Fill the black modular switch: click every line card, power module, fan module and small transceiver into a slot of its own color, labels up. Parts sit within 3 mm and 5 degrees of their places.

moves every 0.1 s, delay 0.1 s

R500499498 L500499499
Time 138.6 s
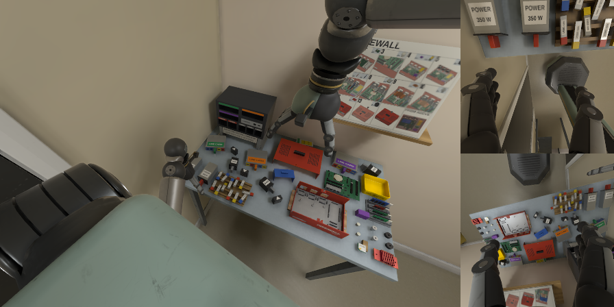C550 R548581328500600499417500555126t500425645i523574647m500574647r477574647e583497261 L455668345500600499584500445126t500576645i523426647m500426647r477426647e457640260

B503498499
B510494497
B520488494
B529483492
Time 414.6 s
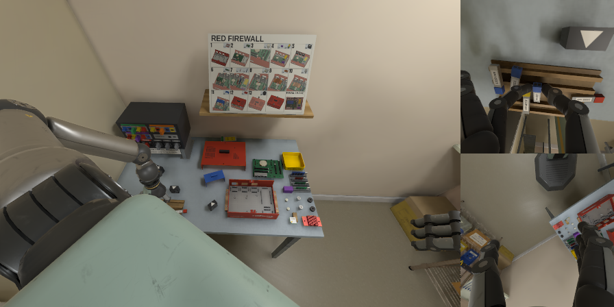C550 R605584262500600499417500555126t500425645i523574647m500574647r477574647e627505191 L420692334492599490599508494013t500516645i523397629m500485647r477397629e387560319

L500500498t500498499i500501500m500504499r500501501
Lt500495497i500504503m500509496r500505504
Lt500494497i500506505m500511495r500506505
L500499499t500492497i500506505m500511496r500506505
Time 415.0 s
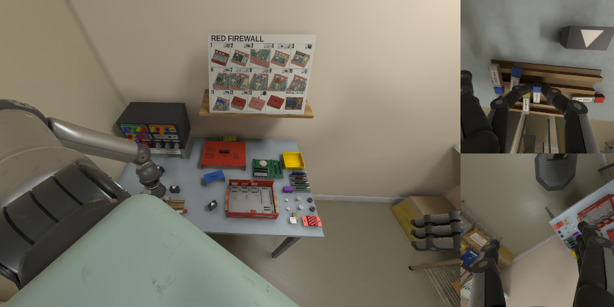C550 R605584262500600499417500555126t500425645i523574647m500574647r477574647e627505191 L420692334492599490599508494011t500515645i523400631m500486646r477400631e387560319

Li500506505r500506505
L500492499i500506505r500506505
L500481500500499500500i500507504m500511496r500507505
L499473502500495500500i500507504r500507504
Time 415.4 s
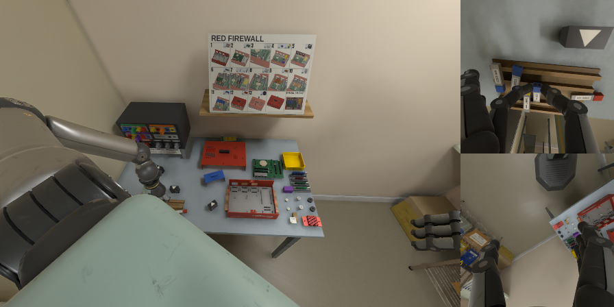C550 R605584262500600499417500555126t500425645i523574647m500574647r477574647e627505191 L420690334492599490600508494011t500514645i523407637m500486647r477407637e387559318

L497472505500488500500i500507504r500506504
L495477510500480499500i500507504r500507504
L493483514501472498500i500507504r500507504
L491487517501468498500i500507504r500504502
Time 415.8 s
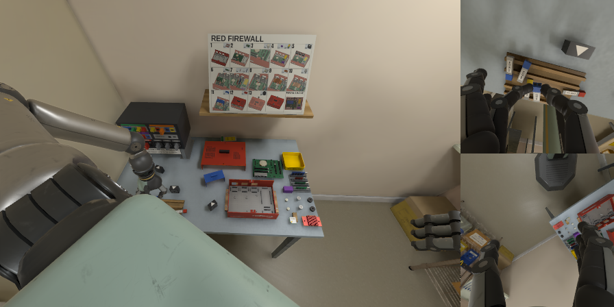C550 R605584262500600499417500555126t500425645i523574647m500574647r477574647e627505191 L419679338495599489598507516011t500514645i523415642m500486647r477415642e387548318

L490487517501465498500i500506503r500503502
L490487517501465498500
L490486517501465498500
L490486518501464498500r500500499
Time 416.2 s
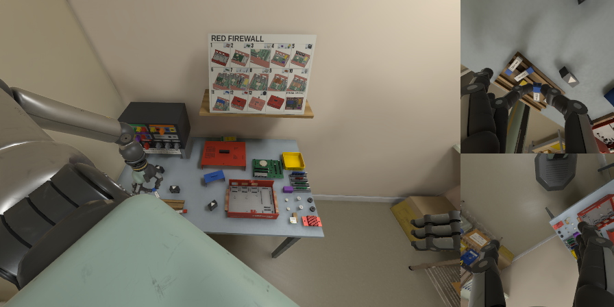C550 R605584262500600499417500555126t500425645i523574647m500574647r477574647e627505191 L415674345504599490577504563011t500514645i523422645m500486647r477418644e387541317

L490487517501465498500
L490486517501464498500
L491487516501464497500r500503501
L491487517501465497500
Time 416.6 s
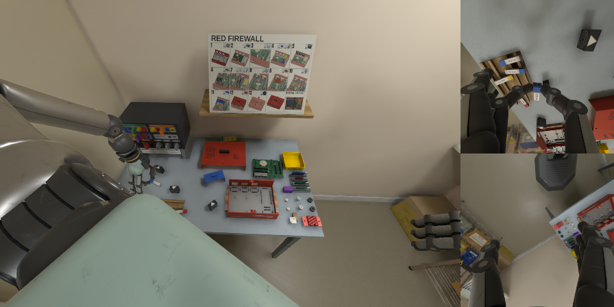C550 R605584262500600499417500555126t500425645i523574647m500574647r477574647e627505191 L411669354512599495534501594011t500514645i523422645m500486647r477419643e386536315

L491486517502465496500
L490486517502464496500
L491487516502465495500e494496488
L491487516503465495500
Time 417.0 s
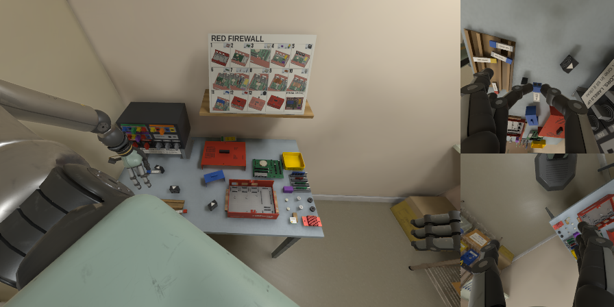C550 R605583262500600499417500555126t500425645i523574647m500574647r477574647e627505191 L407663362518598505482499598011t500514645i523422645m500486647r477422645e385532311

L490486516503464494500
L491486516503464494500
L491487516503465494500
L492487515503465494500
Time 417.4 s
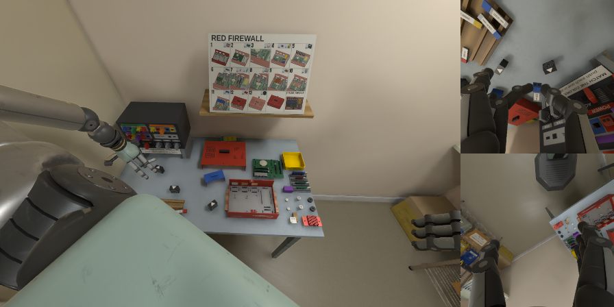C550 R606583262500600499417500555126t500425645i523574647m500574647r477574647e627505191 L403658370520596519434499575011t500514645i523422645m500486647r477422645e383530306

L492487516503465494500
L492487516503466494500
L493488515503468495500
L495489515502472496500
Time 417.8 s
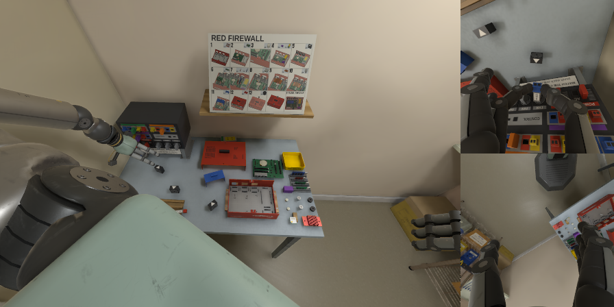C550 R606583262500600499417500555126t500425645i523574647m500574647r477574647e627505191 L399652378515593532406504533011t500514645i523422645m500486647r477422645e381529302

L496492516502479496500
L498495518501487498500
L500497519500494499500
L501498516
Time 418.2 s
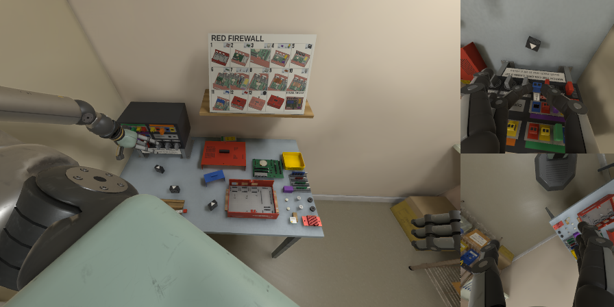C550 R606583262500600499417500555126t500425645i523574647m500574647r477574647e627505192 L397650386510592537401508507011t500514645i523422645m500486647r477422645e381531302

L500499508
hold
hold
hold
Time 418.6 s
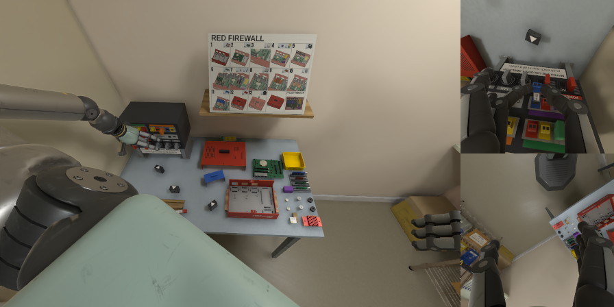C550 R606583262500600499417500555126t500425645i523574647m500574647r477574647e627505191 L397650389510592537401508506011t500514645i523422645m500486647r477422645e381533304

hold
hold
L501499500501501500500
L500498500501502499500
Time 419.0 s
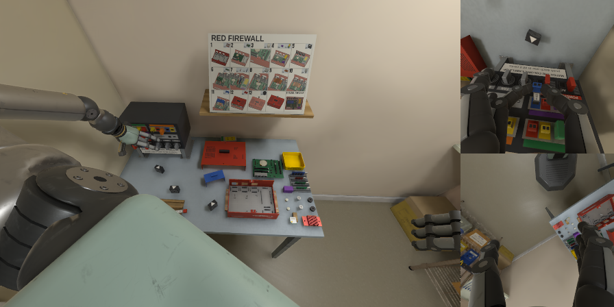C550 R606583262500600499417500555126t500425645i523574647m500574647r477574647e627505191 L397650389510592537401508506011t500514645i523422645m500486647r477422645e381533304

L500498499501502499500
L500498499502501499500
L500498499501501499500
hold
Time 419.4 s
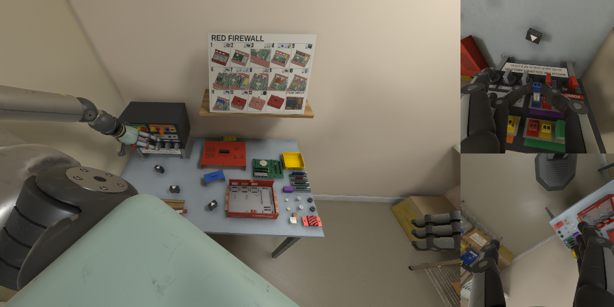C550 R606583262500600499417500555126t500425645i523574647m500574647r477574647e627505191 L397650389512591539401509509011t500514645i523422645m500486647r477422645e381533304

hold
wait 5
L501498498
hold
hold
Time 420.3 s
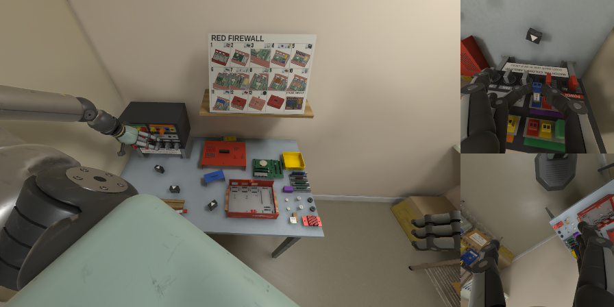C550 R606583262500600499417500555126t500425645i523574647m500574647r477574647e627505191 L397649389512591538401510509011t500514645i523422645m500486647r477422645e381533304

hold
L501499501
L501499503
L501499504
L500499504
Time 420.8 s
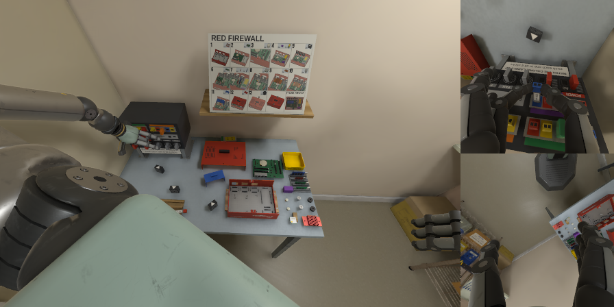C550 R606583262500600499417500555126t500425645i523574647m500574647r477574647e627505191 L397649391513591538401510509011t500514645i523422645m500486647r477422645e381534304

L500499502
hold
L501498499501500500500
hold
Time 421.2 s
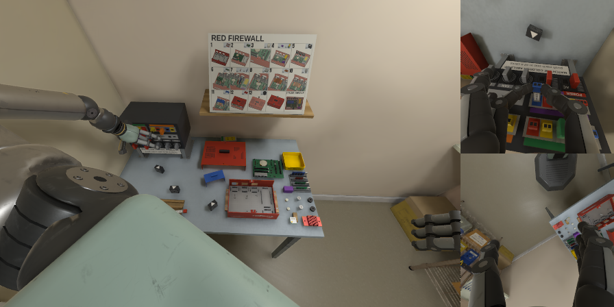C550 R606583262500600499417500555126t500425645i523574647m500574647r477574647e627505191 L397649392513591538401510509011t500514645i523422645m500486647r477422645e381535305

Lt500493498m500512495
hold
hold
L500499500
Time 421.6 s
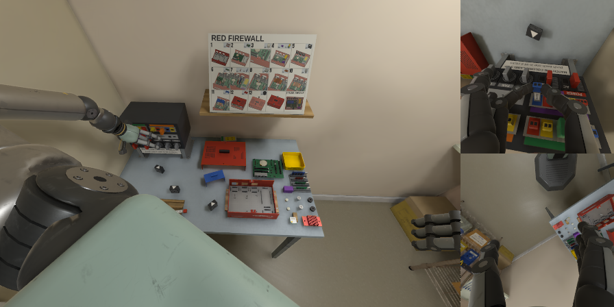C550 R606583262500600499417500555126t500425645i523574647m500574647r477574647e627505191 L397649392513591539401510509011t500515645i523422645m500486646r477422645e381534305

hold
L501499499
hold
hold
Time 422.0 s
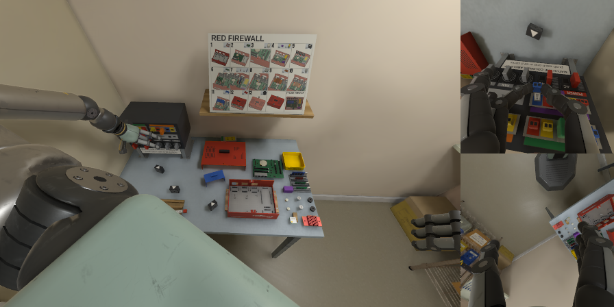C550 R606583262500600499417500555126t500425645i523574647m500574647r477574647e627505191 L398649392513591539401510509011t500515645i523422645m500486646r477422645e381535305

hold
L500499501
L500499504
L501499505
L501499504501501500500
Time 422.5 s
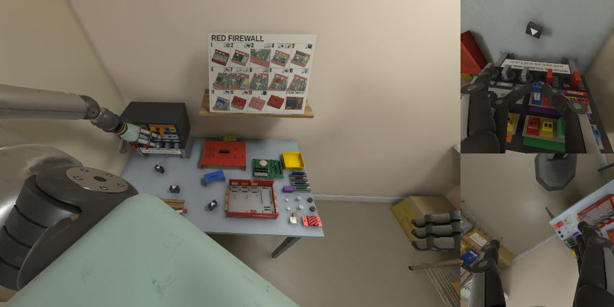C550 R606583262500600499417500555126t500425645i523574647m500574647r477574647e627505191 L397649394513591539401510509011t500515645i523422645m500486646r477422645e381535306

L501499502
hold
hold
Lt500495498m500509497
Lt500498499m500503499
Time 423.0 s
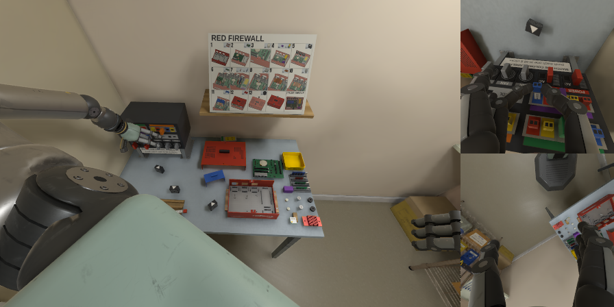C550 R606583262500600499417500555126t500425645i523574647m500574647r477574647e627505191 L398650395513591539401510510011t500515645i523422645m500486646r477422645e382536306

Lt500501500m500499500
hold
Lt500501500m500499500
Lt500501500
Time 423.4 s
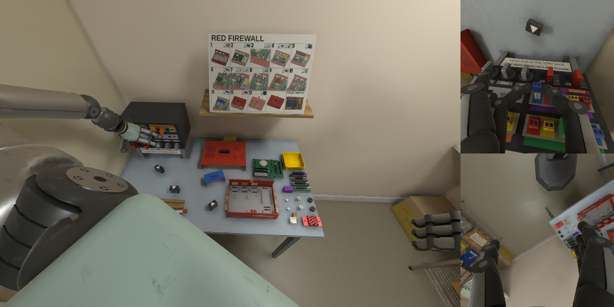C550 R606583262500600499417500555126t500425645i523574647m500574647r477574647e627505191 L398650395513591539401510510014t500516645i523422645m500485647r477422645e381536306

Lt500503500m500497500
Lt500507500i500492496m500495500r500492496
Lt500506500i500485491r500484491
Li500484490r500483490
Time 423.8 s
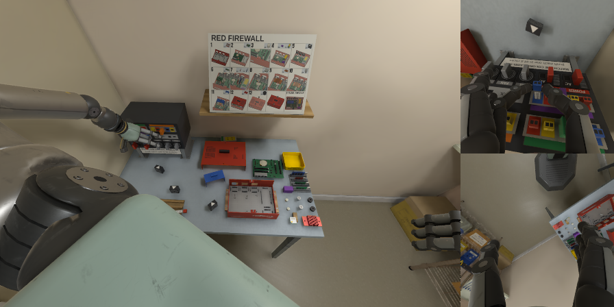C550 R606583262500600499417500555126t500425645i523574647m500574647r477574647e627505191 L398650395513591539401510510019t500518645i523421645m500482647r477421644e381536306

Li500485490r500489493
L501498499500500499500i500488492r500490493
L502497498i500492494r500489493
L502497493504502501500i500496496r500488491
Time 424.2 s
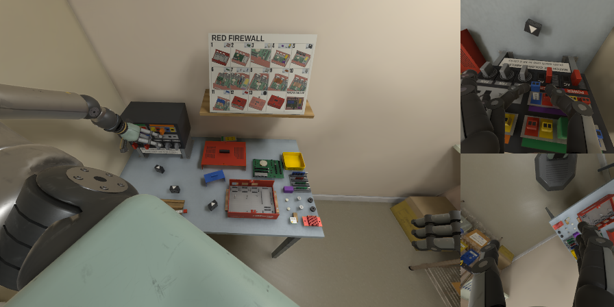C550 R606583262500600499417501555126t500425645i523574647m500574647r477574647e627505191 L397650395513591539401510510026t500523646i523402633m500479647r477412640e382536306

L503497487507504502500i500498498r500487490
L505499482510506502500r500484486
L508501483511506502500r500493494
L511502487510505502500r500498499
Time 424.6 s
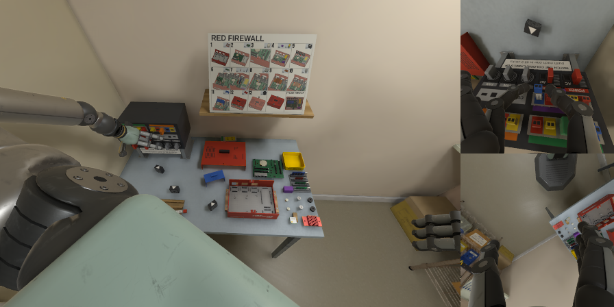C550 R606583262500600499417500555126t500425645i523574647m500574647r477574647e627505191 L398650391513588546401506516026t500523646i523398629m500479647r477398630e380533303

L512502492508504502500r500503503
L509501500505503502500
L505500506503502501500
L502500512
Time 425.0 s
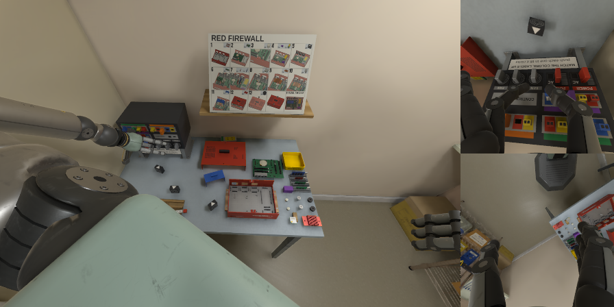C550 R606583262500600499417500555126t500425645i523574647m500574647r477574647e627505192 L403651389513582555403500522026t500523646i523398629m500479647r477397629e380532301

L502499516t500499500
L503497520t500501500
L501500515
L501499514
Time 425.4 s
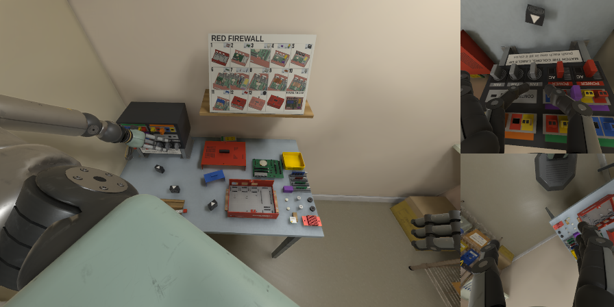C550 R606583262500600499417500555126t500425645i523574647m500574647r477574647e627505192 L403651395513582556403500523025t500521645i523398629m500479647r477398630e381535304

L500499511
L502497515
L503497518t500505502
Lt500506503
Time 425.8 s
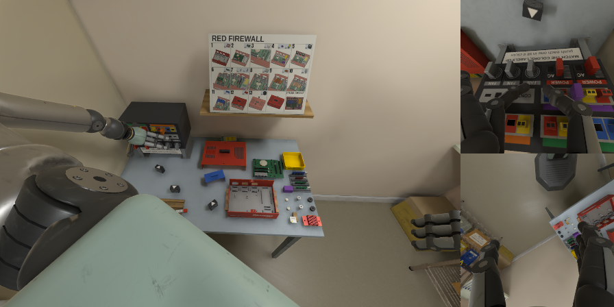C549 R606583262500600500417500555126t500425645i523574647m500574647r477574647e627505193 L403651400512583555402500522021t500518643i523398629m500479647r477398630e381538308

L505497516t500508504
L505497516t500509504
Lt500511504
L505497514
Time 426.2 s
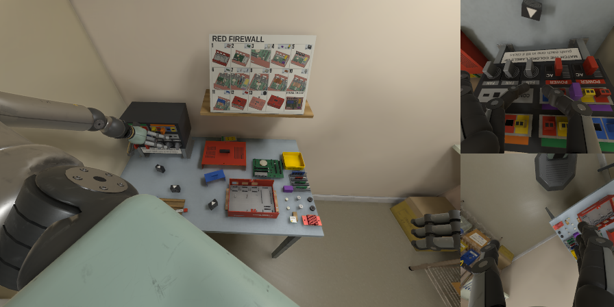C549 R606583263500600500417500555126t500425645i523574647m500574647r477574647e627505194 L403651400512583555402500521020t500517643i523398629m500479647r477398630e381538309

L505497504t500512505
L503498491t500512505
L501503476501505500500t500510504
L501510462499510500500t500506502
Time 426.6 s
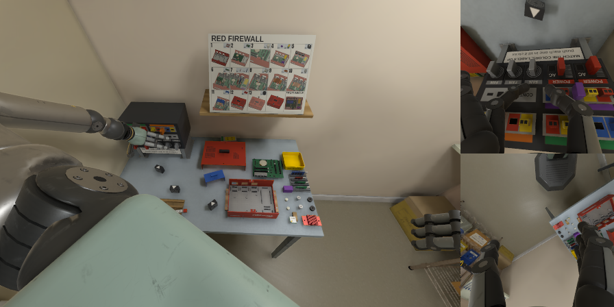C550 R606583262500600499417500555126t500425645i523574647m500574647r477574647e627505192 L404651397513582556402500522027t500524646i523398629m500479647r477398630e381536306

L504519459499520500500t500497499
L507528463498530500500t500494497
L509533468497535502500t500494497
L511534471496536503500t500496498
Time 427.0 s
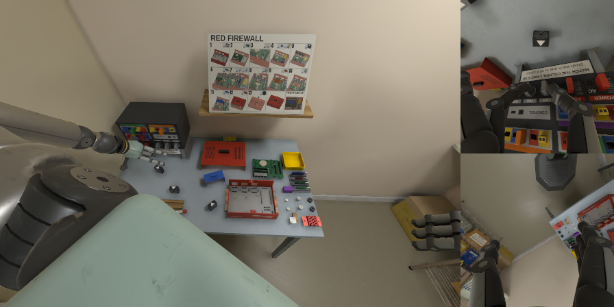C550 R605583262500600499417500555126t500425645i523574647m500574647r477574647e627505192 L406661380530584546416500554028t500525646i523398629m500479647r477398630e381537307

L513531473496536504500t500498499
L513527474496536505500
L512523473496537506500
L511518473497535507500
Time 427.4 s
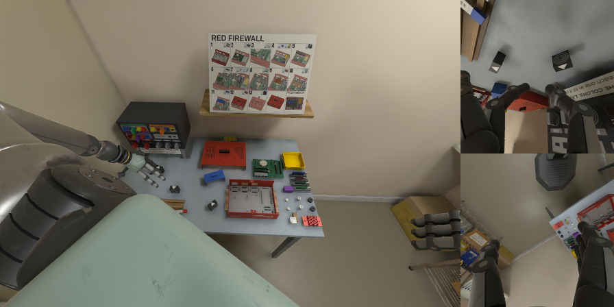C550 R606583262500600499417500555126t500425645i523574647m500574647r477574647e627505191 L411674369542587524450500587026t500523645i523398629m500479647r477398630e383543311

L509513477499530506500
L507509481500526505500
L504505487500519504500
L503503491500514503500
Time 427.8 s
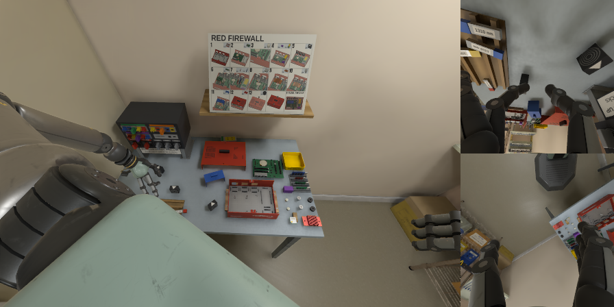C550 R605583262500600499417500555126t500425645i523574647m500574647r477574647e627505191 L415681359540592501497500600026t500523645i523398629m500479647r477398630e385548315

L502502491500516502500
L502502487500521502500
L501502484500527502500
L499501483500532502500
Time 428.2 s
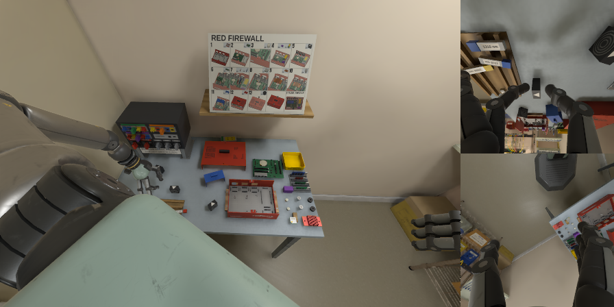C550 R605583262500600499417500555126t500425645i523574647m500574647r477574647e627505191 L416682354536593491525500597026t500523645i523398629m500479647r477398630e386551316

L498499483500536501500
L497498483500537500500
L497498483499537499500
L497497483499537499500
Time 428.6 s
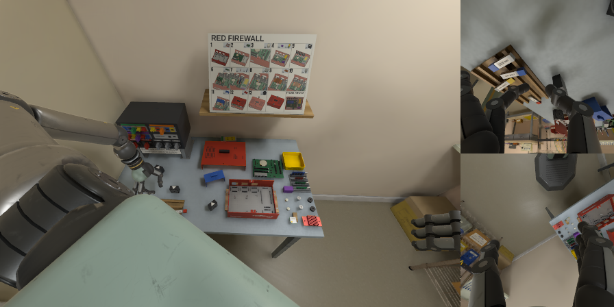C550 R605583262500600499417500555126t500425645i523574647m500574647r477574647e627505191 L415682347527593476566500575026t500523645i523398629m500479647r477398630e386554318

L497496483499537499500
L497496483498537500500
L498496483498537500500
L499495483498536500500
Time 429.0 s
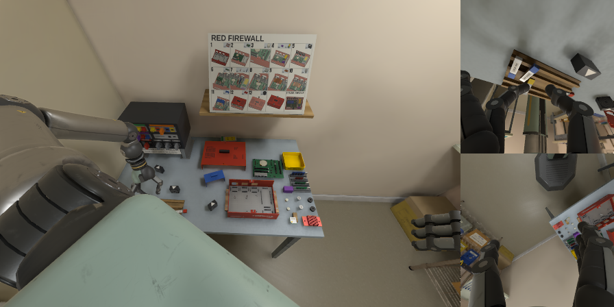C550 R605583262500600499417500555126t500425645i523574647m500574647r477574647e627505191 L413681339508592462597500523026t500523645i523398629m500479647r477398630e388559319

L499496486499531500500
L499498489499527500500
L500504499499519500500
L501510509499512500500e509518507
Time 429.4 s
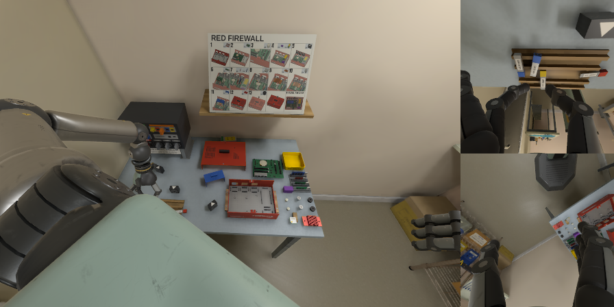C550 R605583262500600499417500555126t500425645i523574647m500574647r477574647e627505191 L412680335493592461598500482026t500523645i523398629m500479647r477398630e388561320

L501513515
L501512517501502500500
L500508510
L500503504
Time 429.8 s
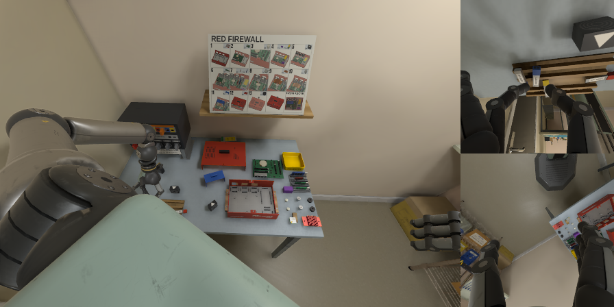C550 R605584262500600499417500555126t500425645i523574647m500574647r477574647e627505191 L412686340489591461596500471026t500523645i523398629m500479647r477398630e392569323

hold
hold
hold
hold
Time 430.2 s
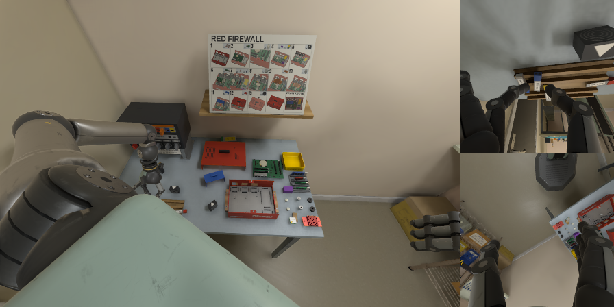C550 R605584262500600499417500555126t500425645i523574647m500574647r477574647e627505191 L412687342488592462596500471026t500523645i523398629m500479647r477398630e393570323

L501505498499500500500
L501511497
L501513497
L500511498
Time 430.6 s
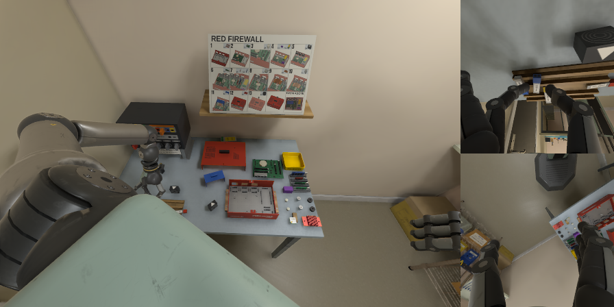C550 R605584262500600499417500555126t500425645i523574647m500574647r477574647e627505191 L412689341489591461596500471026t500523645i523398629m500479647r477398630e394572324

L500506498
L499501499
hold
hold
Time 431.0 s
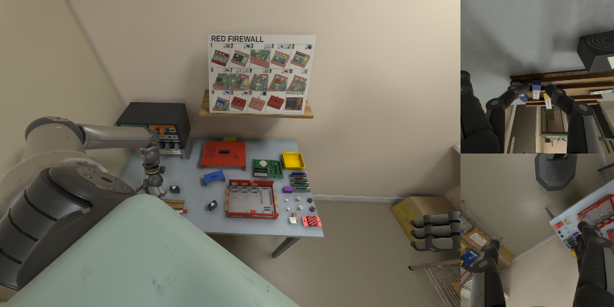C550 R605584262500600499417500555126t500425645i523574647m500574647r477574647e627505191 L412692341488591461596500471026t500523645i523398629m500479647r477398630e395575324

hold
L501500499t500496500m500504500
Lt500495500m500506500
Lt500495500
L500500499t500495500m500506500
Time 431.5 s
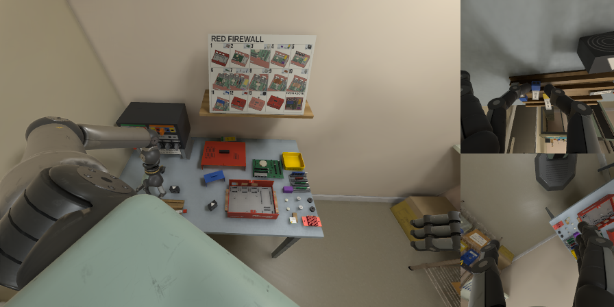C550 R605584262500600499417500555126t500425645i523574647m500574647r477574647e627505191 L412693341488591461596500471019t500520645i523398629m500483647r477398630e395575324

Lt500495500m500506500
Lt500495500m500506500
Lt500499500m500502499
Lt500496498i500502502m500507496r500501500
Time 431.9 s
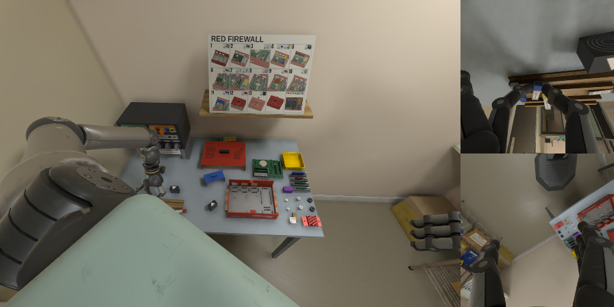C550 R605584262500600499417500555126t500425645i523574647m500574647r477574647e627505191 L412693341489591461596500471012t500516645i523398629m500487648r477398630e395575324

Lt500494497i500506505m500510495r500504504
Lr500507505
Li500506505m500509497r500506505
Li500506505r500506505
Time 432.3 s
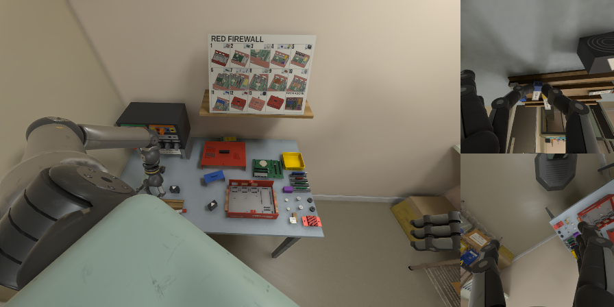C550 R605584262500600499417500555126t500425645i523574647m500574647r477574647e627505191 L412693341489591461596500471011t500516645i523402633m500488646r477404635e395575324

Li500507505r500507504
L500497499i500507505r500504503
L500488497i500507504r500504502
L500477495t500496499i500506503m500506498r500504502
